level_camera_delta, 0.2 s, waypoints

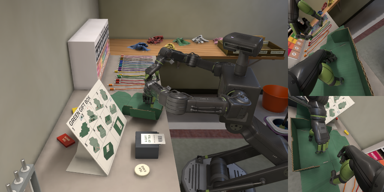R 63 692 1420, -2 100 -1, -86 -3 -51, 32, tips 16 15 109, 15 79 110, 6 44 74, -10 40 66, -21 39 60. L 58 787 1286, -1 100 0, 7 0 -100, 68, tips 15 -6 124, 21 -88 125, 4 -89 125, -13 -89 121, -27 -91 108. Base. Camera 804, 1 49 87, 100 -2 0

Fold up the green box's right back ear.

R482516517499482502500t500502499i500499500m500499500r500500500l500500500 L501513497498500499501t501500500i500500501m500500500r500500500l500500500 B501501500
